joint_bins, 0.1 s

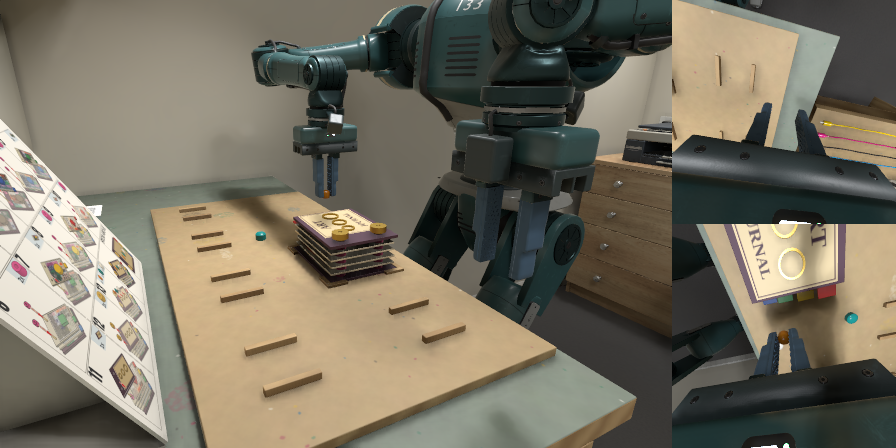R joints 84 26 -95 118 -99 86 4, 339 -49 902, 0 -1 -100, 100 -1 0, 15. L joints 98 85 -103 115 -91 86 -150, 366 400 942, 0 0 -100, 1 100 0, 34. Torso joints 395. Base. Camera 664 649 1097, -42 -85 -32, -90 45 -1

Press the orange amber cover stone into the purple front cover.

128 114 130 114 130 129 128 16 128 128 128 128 128 128 128 78 128 128 128 128
